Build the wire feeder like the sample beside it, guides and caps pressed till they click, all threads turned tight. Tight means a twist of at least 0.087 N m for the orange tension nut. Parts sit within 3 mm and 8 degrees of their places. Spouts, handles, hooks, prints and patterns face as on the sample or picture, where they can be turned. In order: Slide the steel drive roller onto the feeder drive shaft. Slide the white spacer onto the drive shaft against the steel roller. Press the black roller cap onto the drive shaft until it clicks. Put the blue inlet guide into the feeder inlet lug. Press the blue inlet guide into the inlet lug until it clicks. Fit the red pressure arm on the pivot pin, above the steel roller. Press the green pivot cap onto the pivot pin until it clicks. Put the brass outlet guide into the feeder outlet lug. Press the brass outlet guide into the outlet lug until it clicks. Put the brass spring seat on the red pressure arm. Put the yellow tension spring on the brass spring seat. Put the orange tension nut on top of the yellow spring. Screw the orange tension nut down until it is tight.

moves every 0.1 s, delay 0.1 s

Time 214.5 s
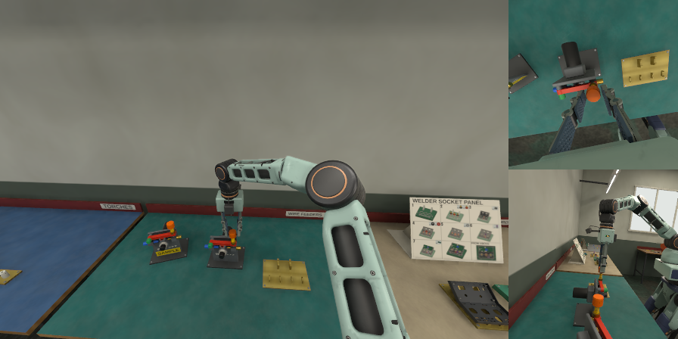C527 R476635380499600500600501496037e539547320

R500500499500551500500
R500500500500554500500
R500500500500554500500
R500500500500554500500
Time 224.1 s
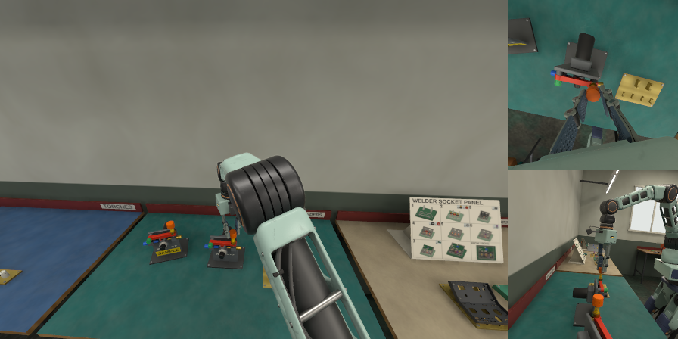C527 R475636379499600501588500547029e502536301

R501500501500457500500
R500500500500450500500
R500500500500447500500
R500499500500446500500
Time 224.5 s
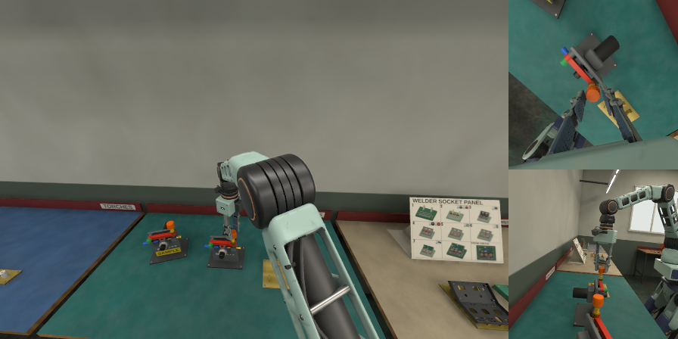C527 R475636379499600500538500592037e506536303

R500499500500445500500
R500500500500445500500
R500500500500446500500
R500500500500446500500
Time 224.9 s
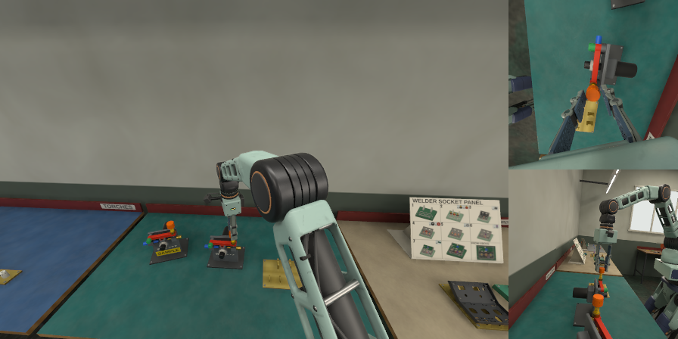C527 R475636379499600500458499591037e511535305

R500500500500445500500
R500500500499445500500
R500500500499446500500
R500501500500446500500
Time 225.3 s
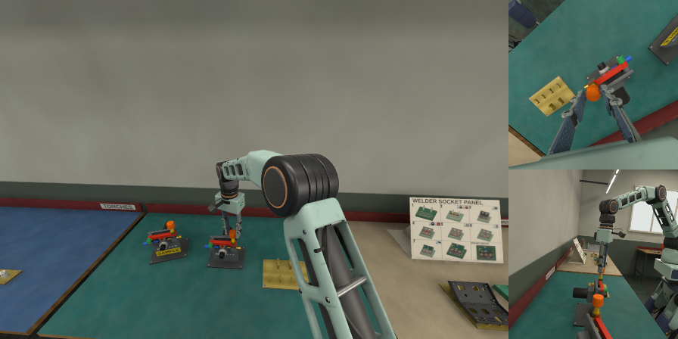C527 R475636380499600500404499529037e516536307

R500501499500446500500
R500500500500446500500
R500500500500445500500
R500500500500446500500
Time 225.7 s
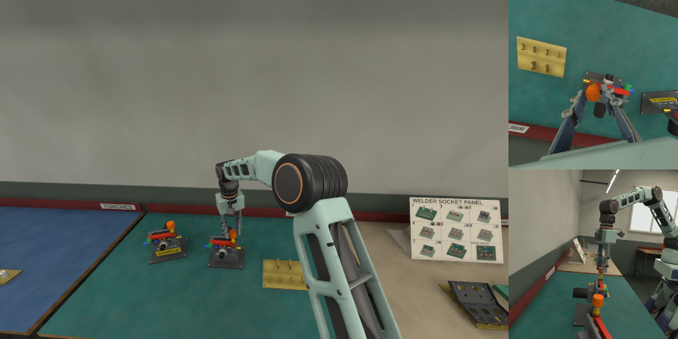C527 R475636379500600500414500450037e521537310

R500500500500445500500
R500500500500447500500
R500500500500446500500
R500500500500445499500e514507509
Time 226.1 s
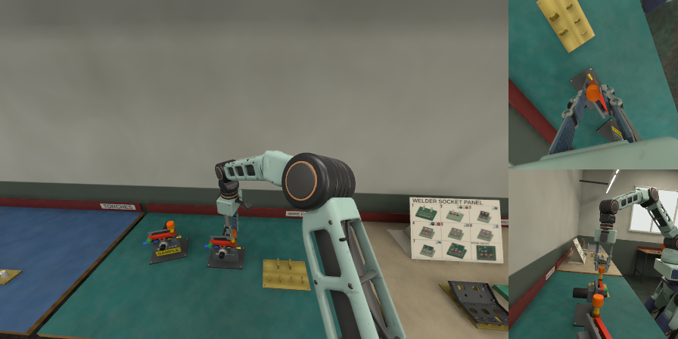C527 R475636379499600501479501402037e526538312

R500500500500446499500
R500500500500445500500
R500500500499446500500
R500500500499447500500
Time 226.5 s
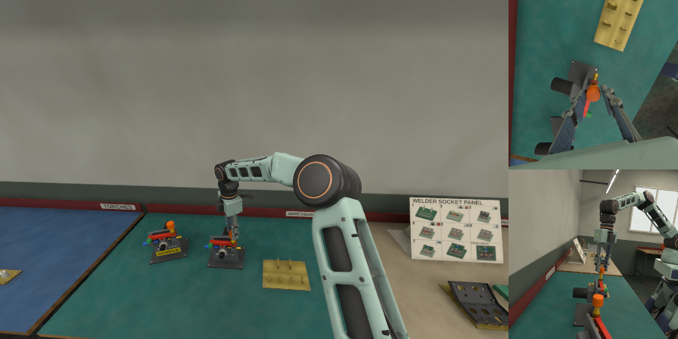C527 R475636379500600501558501419037e531541316

R500501500500445500500
R500500500500447500500
R500500500500454500500
R500500501500466500490
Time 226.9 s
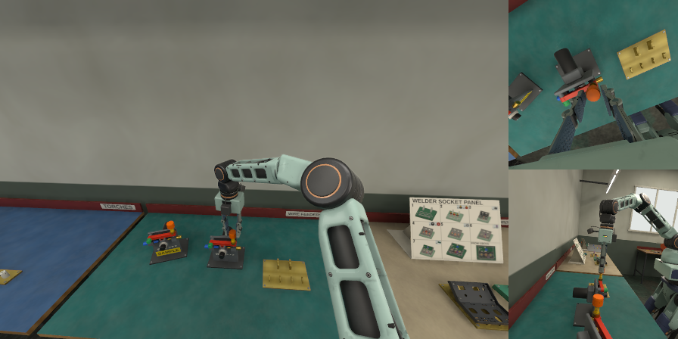C527 R475635380500600501599500485037e536544319

R500500500500494500500
R500500500500523500500
R500500499500542500500
R500500499500551500500
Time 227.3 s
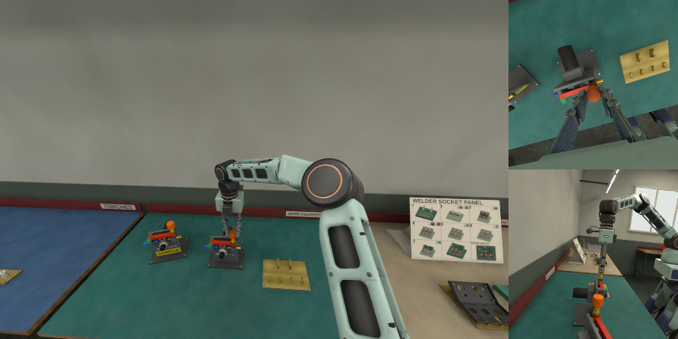C527 R476636380500600501598500480029e536545319

R500500499500554500497
R500500499500554500500
R500500500500553500500e491495495
R499500500500554500500
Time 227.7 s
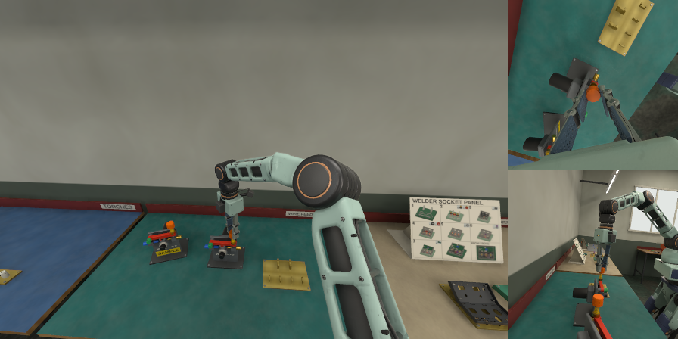C527 R476636379500600500553500415029e531541316

R499500500500554500500
R499500500501554500500
R499500500501554500500
R499500500500555500500
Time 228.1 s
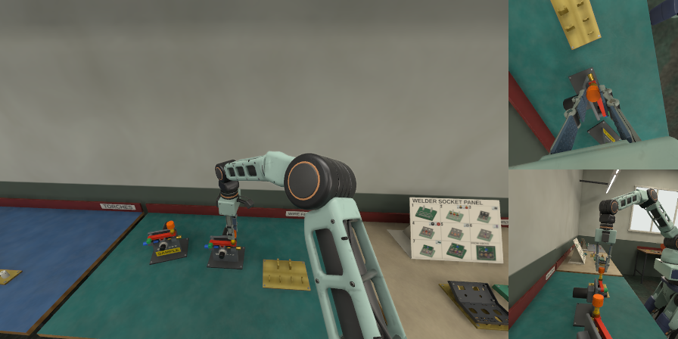C527 R476636379500600500473500404029e527539313

R499500501500554500500
R499500501501555500500
R499500501501554500500
R500500501500553500500
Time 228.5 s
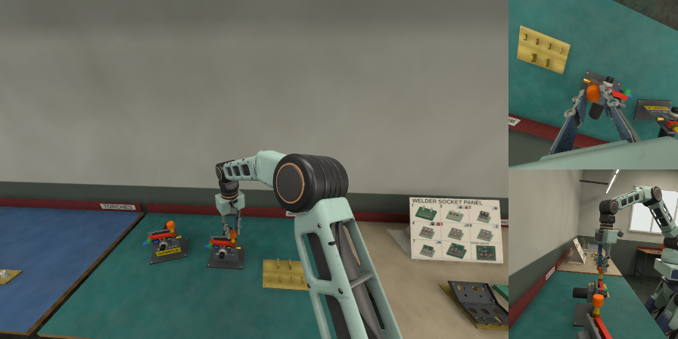C527 R475636379500600500411500455029e521537310

R500500501500554500500
R500500501501555500500
R500500501501555500500
R500500501500554500500
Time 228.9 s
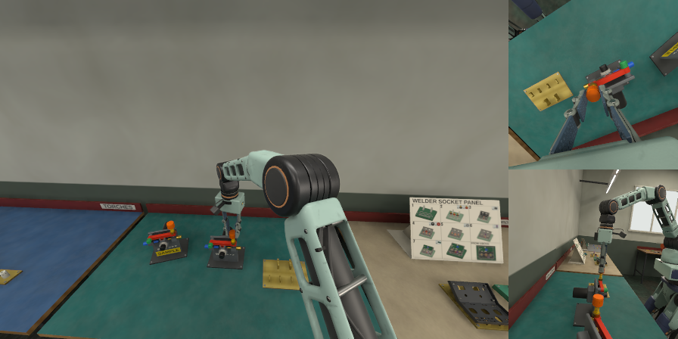C527 R475636379499600500407499536029e516536308

R500500501500554500500
R500500501500554499500e492500496
R501500501500555499500
R501500501501554500500
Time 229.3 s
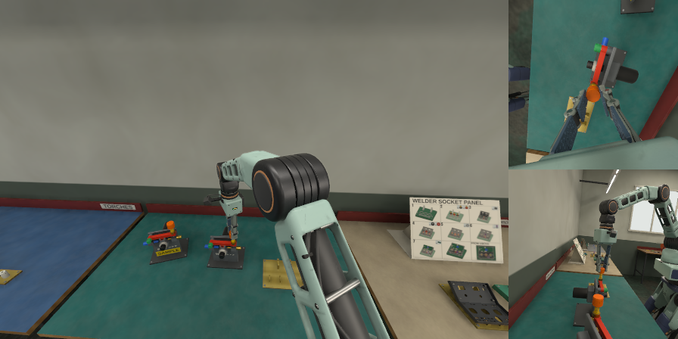C527 R475636379499600500463500593029e512536306

R501500501501554500500
R501500501500553500500
R501500500500554499500
R501500500500553499500
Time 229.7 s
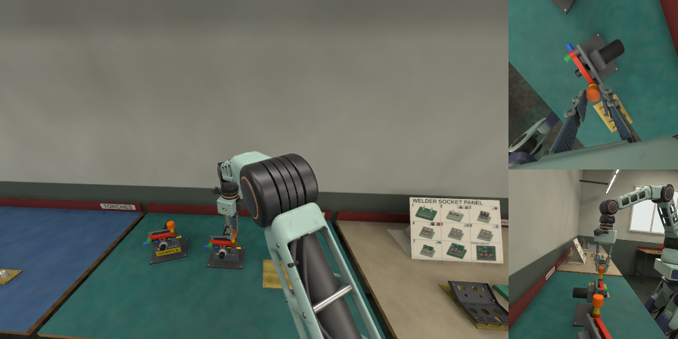C527 R475636380499600500543500590029e507535303

R501500500500547500500
R501500500500537500500
R501500500500521500500
R501500500500507499500
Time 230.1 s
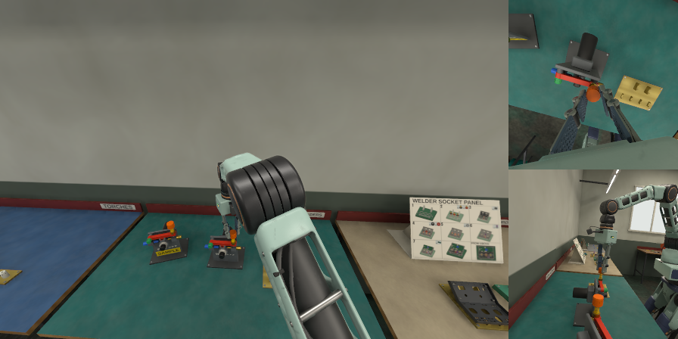C527 R475636380499600501588501547029e503536301

hold
hold
R501500500500485500508
R501500500500468500500
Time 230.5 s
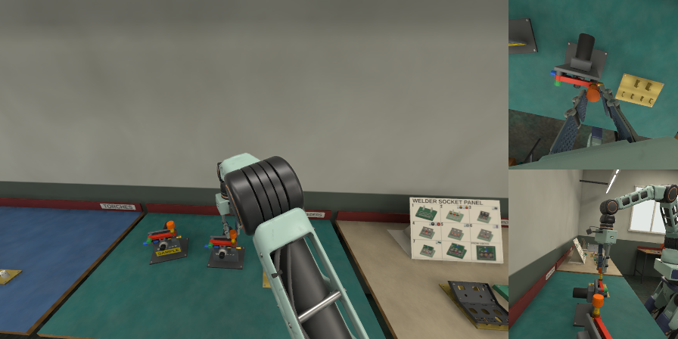C527 R475636380499600501588500547029e502536301

R500500500500456500500
R499500500500450500500
R499500500500446500500
R500500500500446500500
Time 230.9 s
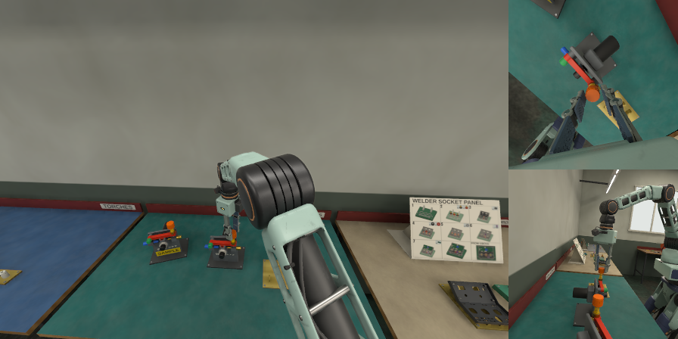C527 R476636380499600501539500592037e506536302

R500500500500445500500
R500500500500446500500
R500500500500445500500
R500499500500446500500
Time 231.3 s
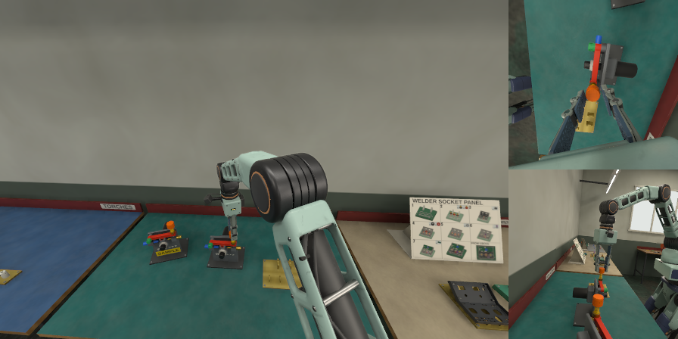C527 R476636380499600501458499591037e511535305

R500500500500445500500
R500500500500445500500
R500500500499447500500
R500500499499445500500
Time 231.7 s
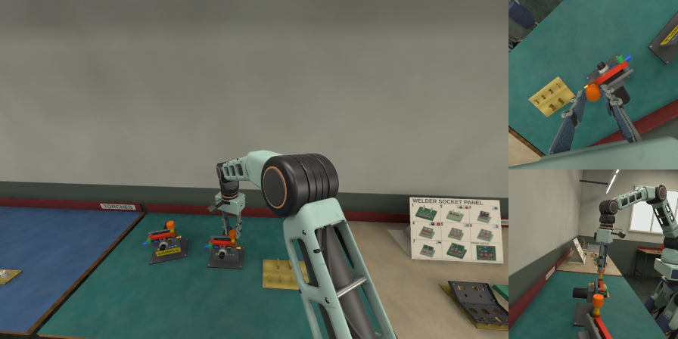C527 R476636380499600500404499529037e516536307

R500501500500446500500
R500501500500445500500
R500500500500446500500
R500500500500447500500e514504507
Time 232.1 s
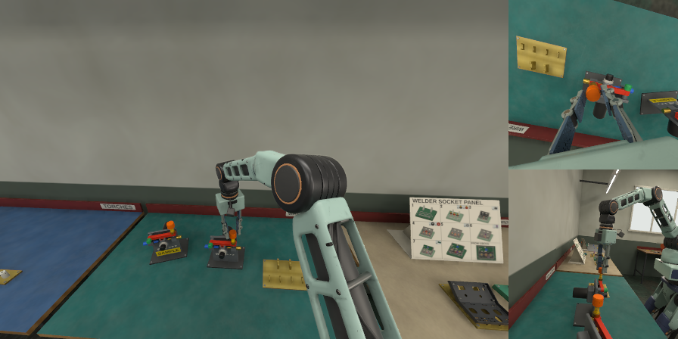C527 R475636379499600500414500449037e521537310

R500500499500446500500
R500500500500445500500
R500500500500446500500
R500500500500446500500
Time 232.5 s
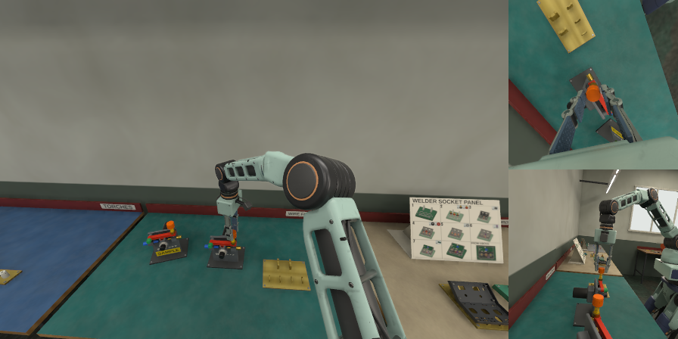C527 R475636379500600500479500402037e526539313

R500500500500446500500
R500500500500445500500
R500500500500445500500
R500500500500445500500
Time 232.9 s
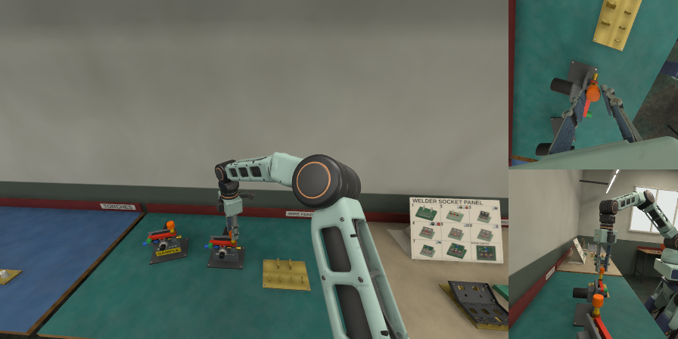C527 R476636379500600501558501419037e531541315

R500500500500446500500
R500500500500447500500
R500501500500454500500e511510508
R500501501500465500490
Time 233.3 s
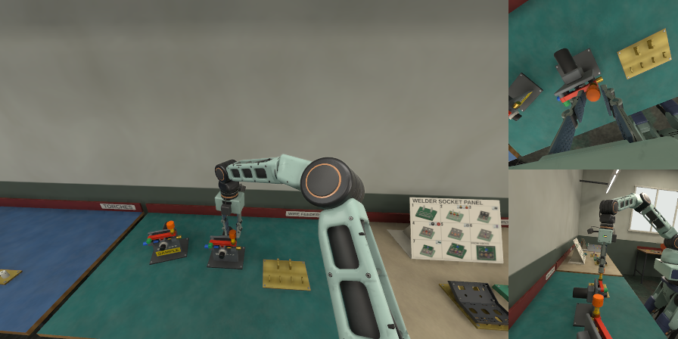C527 R476636379499600501599501485037e536544318

R500500500500494500500
R500499500500523500500
R500499500500542500500
R500499500500551500500
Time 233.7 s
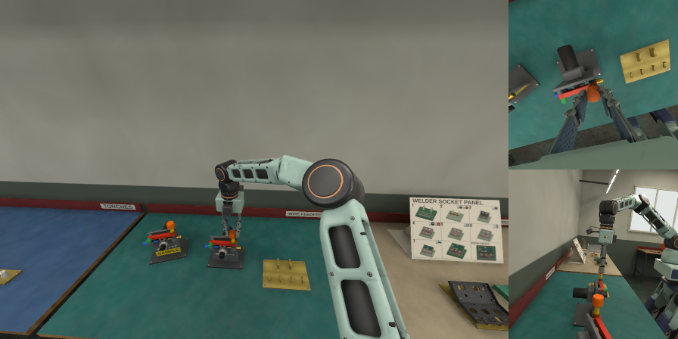C527 R476636379499600500598501480029e537545319

R500499499500553500497
R500499500500553500500
R500499500500555500500
R499499500500556500500
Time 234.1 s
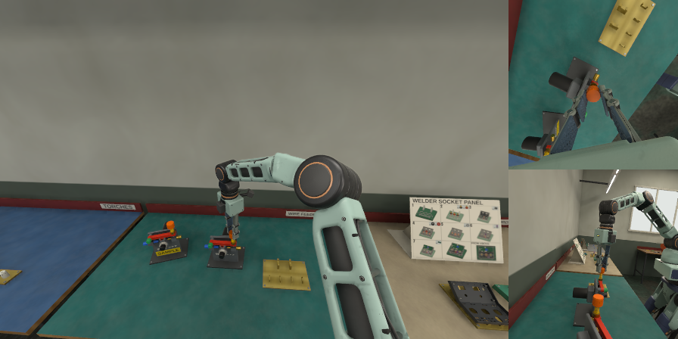C527 R476636379499600500553500415029e532542316

R499499500500553500500
R499499500500554500500
R499499500500555500500
R499499500500554500500e491496495
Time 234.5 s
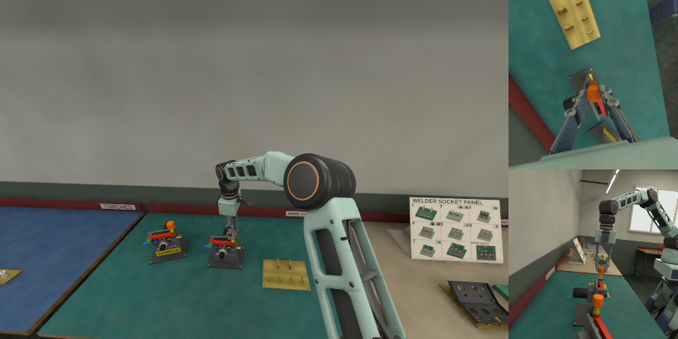C527 R476636379499600500472500404029e527539313

R499499500500554500500
R499499501500555500500
R499499501500554500500
R500499501500554500500
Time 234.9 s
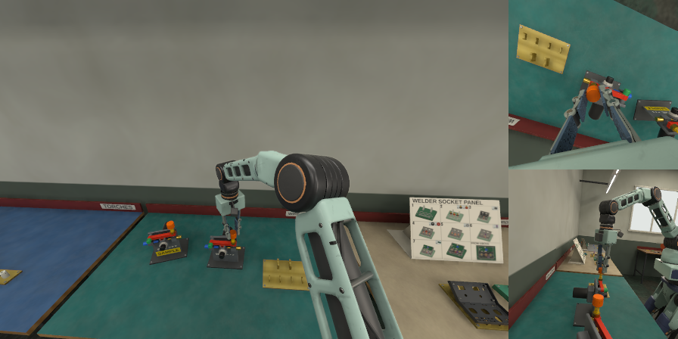C527 R476636379499600500411499455029e522537311

R500499501500554500500
R500499501500554500500
R500499501500554500500
R500499501500554500500
